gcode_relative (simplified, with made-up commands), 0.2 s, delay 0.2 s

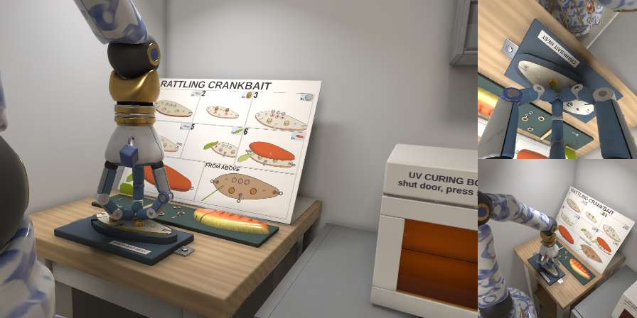R 354 -123 32, -1 0 -100, 56 83 0, 5, tips 0 -11 133, 10 7 133, -7 4 132. Camera -202 -135 229, 95 -26 -18, -26 -97 4

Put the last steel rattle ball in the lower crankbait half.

G91 G1 X0.5 Y-0.2 Z-0.3 A0.0 B0.0 C0.0 S0.0
